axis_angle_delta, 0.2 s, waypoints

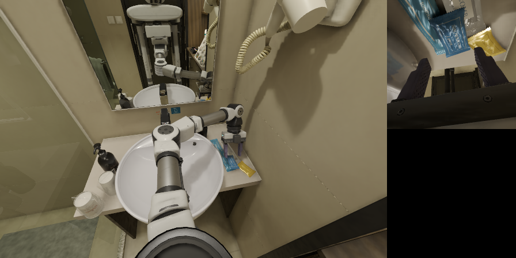R 672 -283 66, -45 4 -89, 2 -100 -6, 64. Base. Camera 253 -13 649, 74 -12 -67, -16 -99 0

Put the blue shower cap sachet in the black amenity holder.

position: 1.7 -0.4 -2.4; rotation: 0.16 0.99 0.00 1.0
base: -0.1 0.0 0.0
